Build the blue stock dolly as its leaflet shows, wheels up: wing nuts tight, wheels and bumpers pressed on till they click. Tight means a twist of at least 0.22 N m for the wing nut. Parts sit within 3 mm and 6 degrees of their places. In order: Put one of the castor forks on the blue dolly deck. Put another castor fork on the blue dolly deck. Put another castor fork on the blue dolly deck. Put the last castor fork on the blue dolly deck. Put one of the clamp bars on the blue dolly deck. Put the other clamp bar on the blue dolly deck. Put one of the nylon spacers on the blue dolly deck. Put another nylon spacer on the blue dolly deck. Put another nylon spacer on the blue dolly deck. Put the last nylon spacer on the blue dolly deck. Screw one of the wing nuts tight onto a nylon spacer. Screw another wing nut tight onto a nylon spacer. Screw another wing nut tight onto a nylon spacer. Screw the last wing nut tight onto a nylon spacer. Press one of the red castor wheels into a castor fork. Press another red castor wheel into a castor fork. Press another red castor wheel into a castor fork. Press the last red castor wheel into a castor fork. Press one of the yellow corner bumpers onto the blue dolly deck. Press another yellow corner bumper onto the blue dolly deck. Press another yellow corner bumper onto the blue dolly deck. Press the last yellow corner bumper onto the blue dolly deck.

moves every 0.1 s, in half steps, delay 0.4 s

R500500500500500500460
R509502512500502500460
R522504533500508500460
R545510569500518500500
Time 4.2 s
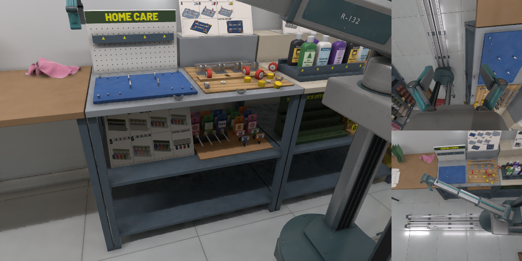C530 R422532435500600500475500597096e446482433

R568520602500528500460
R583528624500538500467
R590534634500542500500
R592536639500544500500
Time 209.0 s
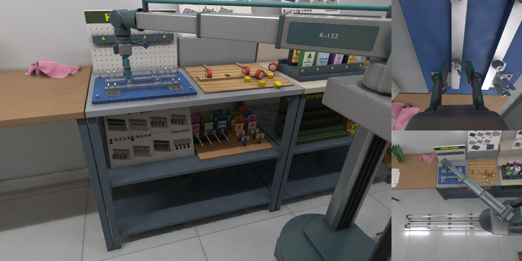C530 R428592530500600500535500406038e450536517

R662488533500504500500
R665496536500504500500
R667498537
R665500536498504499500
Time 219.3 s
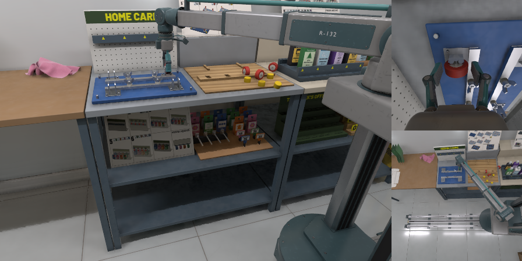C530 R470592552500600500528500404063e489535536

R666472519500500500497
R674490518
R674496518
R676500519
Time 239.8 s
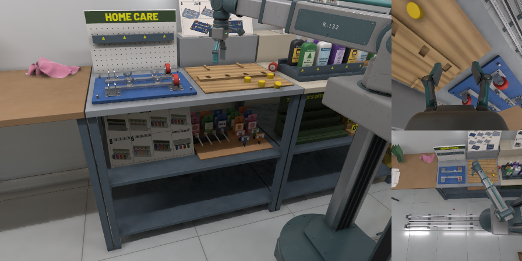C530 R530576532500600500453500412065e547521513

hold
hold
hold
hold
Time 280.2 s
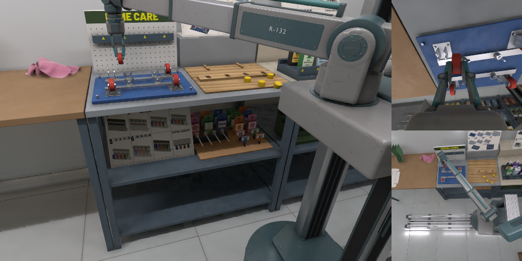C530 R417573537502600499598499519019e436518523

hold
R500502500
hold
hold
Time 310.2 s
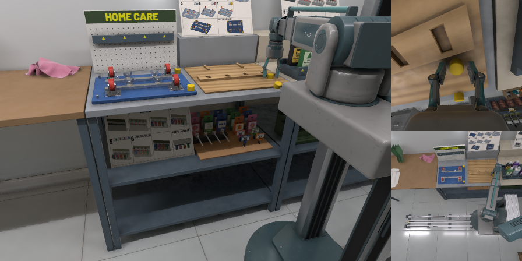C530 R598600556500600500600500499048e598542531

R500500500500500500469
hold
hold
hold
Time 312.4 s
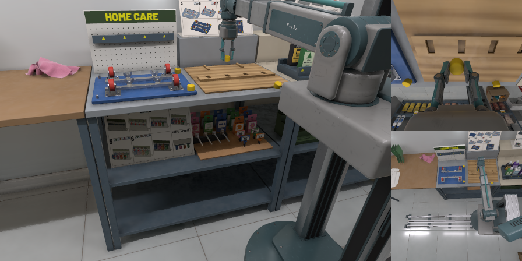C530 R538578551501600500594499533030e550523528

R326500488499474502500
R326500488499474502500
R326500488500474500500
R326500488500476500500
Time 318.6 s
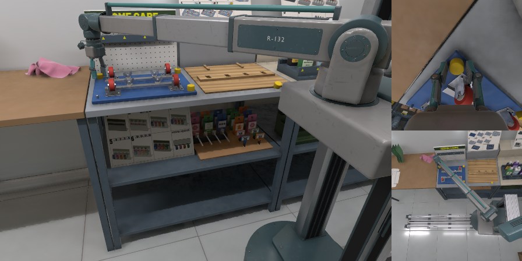C530 R392598540500600500549500587046e413540526

R507442501500504500505
R538410497502510501500
R577398492502514501500
R621418488503520502500
R651446486503522502497
R666476486503524502500
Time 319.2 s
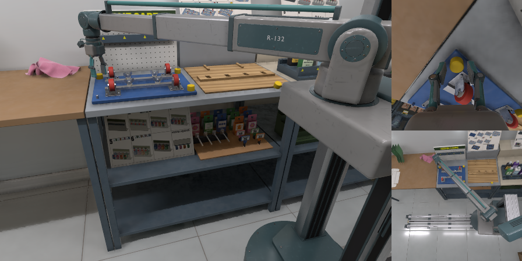C530 R392594540500600500550500587046e413537526

R672490485503524502500
R673498483502524501500
R675500485502524501500
R675500485502524501500
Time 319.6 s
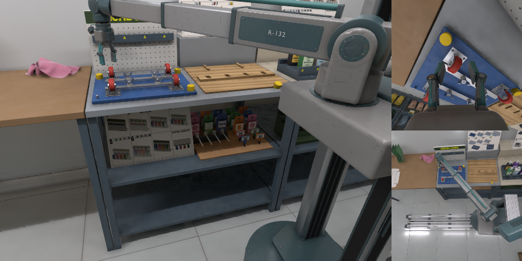C530 R409580539499600501558500581051e429525523

R675500485503524502500
R676500483503524502500
R675502485502524504500
R675500485500524503500
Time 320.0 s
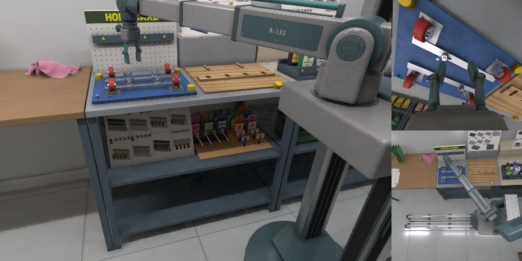C530 R437579536497600503569500572048e458524519

R675500485500524503500
R676500483502524501500
R674500482502524501500
R673500483502524501500
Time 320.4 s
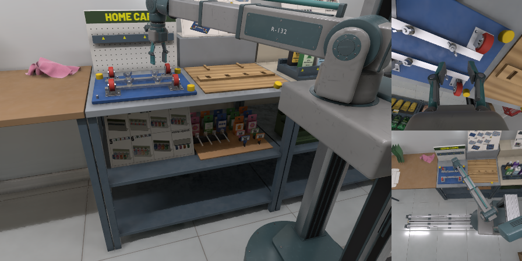C530 R467579534496600505578500562048e487524513

R675500485502524504500
R675500485502524504500
R675500485502524504500
R675500485500524503500
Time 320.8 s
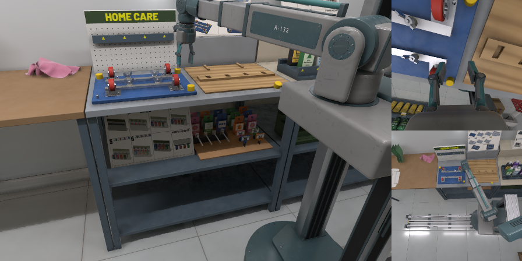C530 R496579532494600506586502551048e515524508

R675500485500524503500
R675500485502524501500
R673500483502524501500
R675500485502524501500
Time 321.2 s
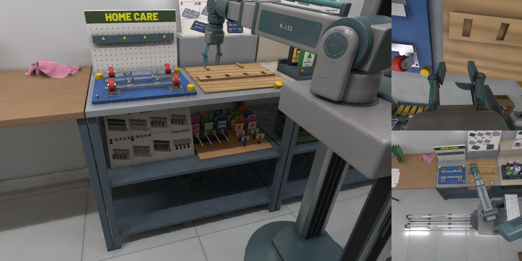C530 R525579529492599508592504538048e542525503

R675502485502524504500
R674506486502524504500
R670514488500524503500
R652538495500522503500
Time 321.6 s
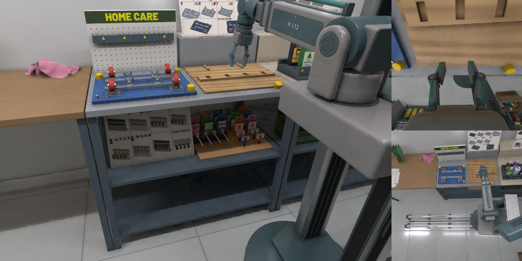C530 R554579527491599509597506525048e567525498

R624560501500520503500
R579568503
R538564504500508500500
R510546503
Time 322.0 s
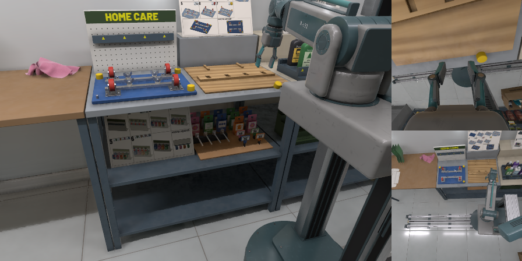C530 R583580524490599511599509512048e591526493

R500528503
hold
hold
hold
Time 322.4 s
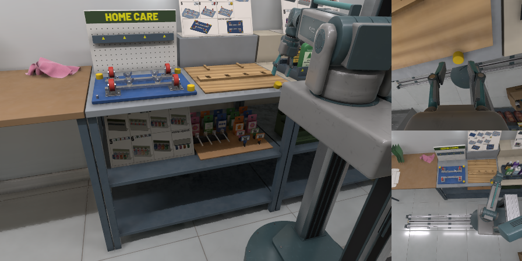C530 R599590524489599512599511503048e604534492

hold
R498514499498502499500
R497528498498504499500
R497536498
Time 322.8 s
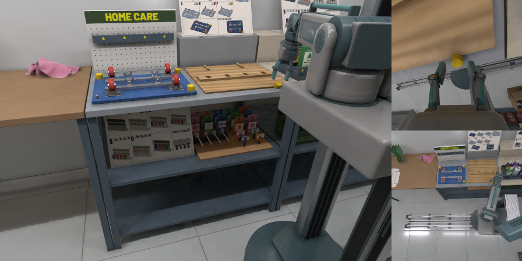C530 R599593525489599512599511502048e604536493

R497534500500504500500
R497524500
R499516502
R499508502
hold
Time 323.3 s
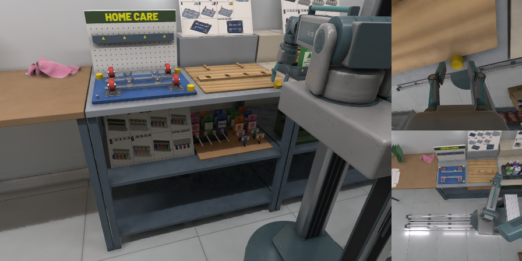C530 R599597524490599512599510500048e603539493

hold
R500500500500500500460
R500500500500500500460
R500500500500500500460
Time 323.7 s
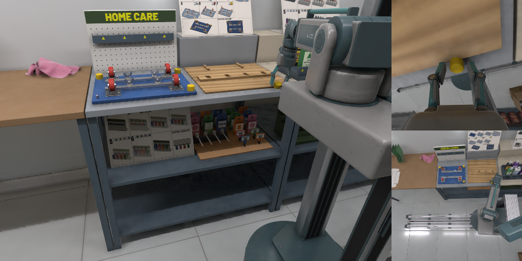C530 R599600525490599512599510499048e603542493

R500500500500500500460
R500500500500500500463
hold
hold
hold
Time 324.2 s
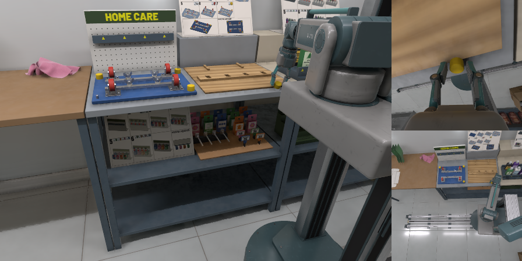C530 R599600525490599512599510499037e603542493

R500472500
R496440499497500500500
R474402495496502499500
R444384487493504499500
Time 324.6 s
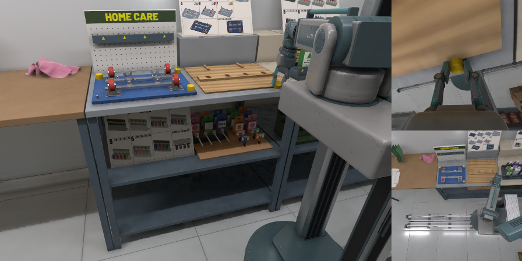C530 R599600525490599512599510499030e603542493

R402398479490504500500
R367426472490506500500
R344460466490506500500
R332482465490506500500
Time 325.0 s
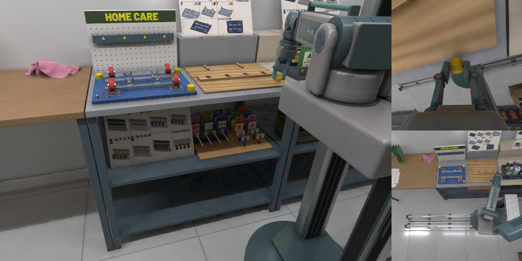C530 R597590524490599511600510499030e602536493

R329494462489506501500
R326500462490506503500
R326500462490504503500
R324500461490504503500
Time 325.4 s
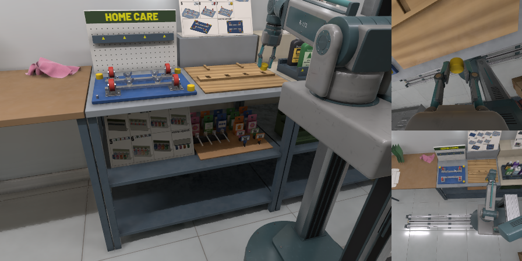C530 R575578520492599506600508495030e587524492

R326500462489506501500
R326500462489506501500
R326500462489506501500
R324500461489506501500
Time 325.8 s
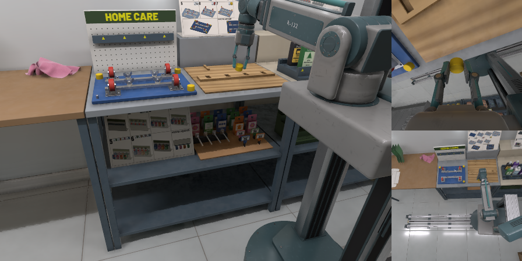C530 R547577514492600501599508492030e564523490

R324502461490506500500
R324502461490506500500
R326502462490504500500
R326500462489504501500
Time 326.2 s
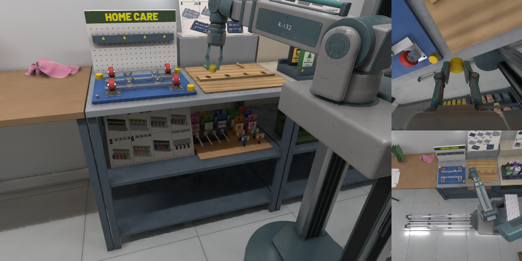C530 R519577507492600495599507488030e540523490

R326500462489506501500
R324500461489506501500
R326500462490506500500
R326500462490506500500
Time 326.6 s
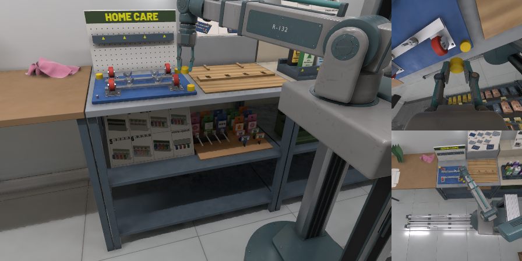C530 R490577501493599490599505485030e515523489

R327500461490506500500
R327502461490506500500
R329502462490506500500
R330506463490504500500
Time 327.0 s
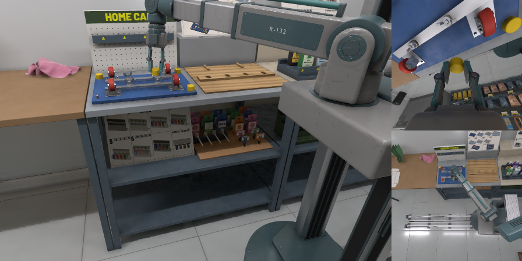C530 R461577495493599485598504481030e488523488

R342516462491504498500
R360528461491504498500
R402540469
R442542477
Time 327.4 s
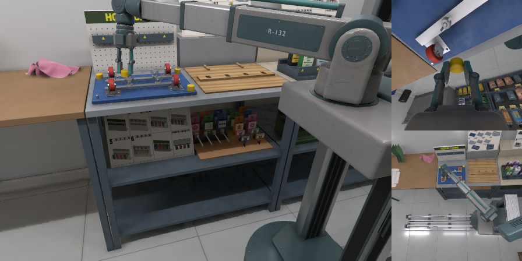C530 R433578488493598479597502478030e461523487

R477534487
R492522491
R498510496
hold
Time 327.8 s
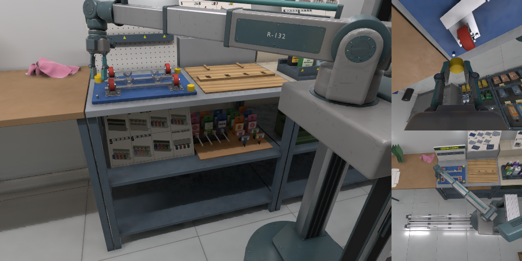C530 R411582483494597475597499476030e438527485

hold
hold
R498514496
R499528492
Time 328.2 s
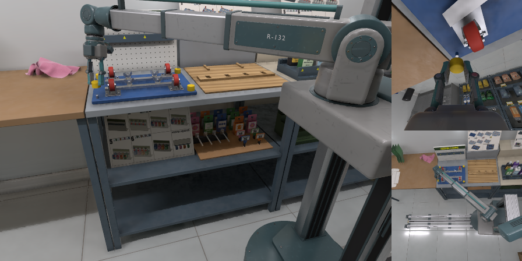C530 R409586481494597475597500475030e435531484

R497538488
R499536489
R499526492
hold
hold
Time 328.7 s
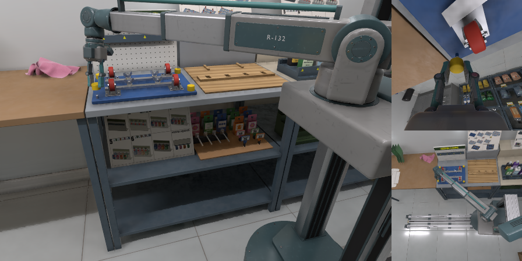C530 R409589480494597475597500476030e435533483

hold
hold
R500502500
R500506500
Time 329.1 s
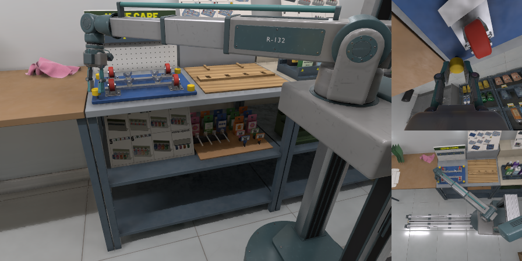C530 R409593479494597475597500476030e435537482

R500510500
R500512500
R500512500
R500516500
R500520500
R500500500
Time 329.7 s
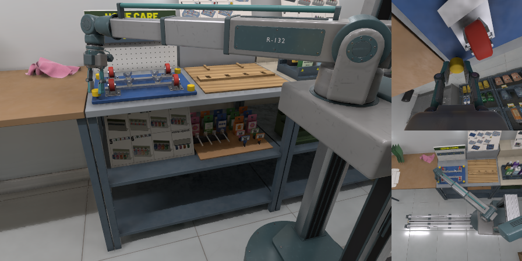C530 R409594479494597475597500476030e435538482

hold
hold
hold
hold
hold
